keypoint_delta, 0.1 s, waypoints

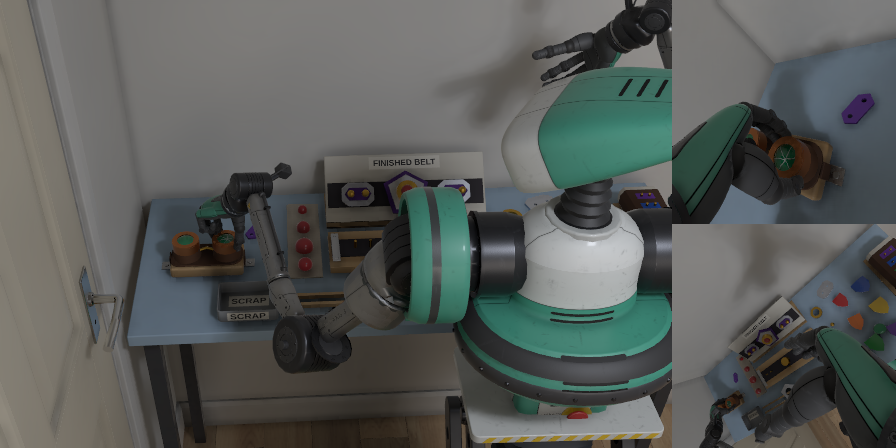R 370 706 1324, -91 40 6, 36 73 58, 96, tips 15 -12 123, 21 106 124, 4 106 125, -13 107 122, -28 104 102. L -220 1101 1325, -1 100 0, 73 1 -68, 48, tips 15 -15 124, 24 -77 125, 6 -79 125, -10 -40 64, -21 -39 58. Base. Camera 1171, 0 63 78, 100 0 0

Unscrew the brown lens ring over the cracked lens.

R500499499500502500501501501 L500500500493499513509500485t503467491i498517497m500519495r500500496l501500497 B500499500
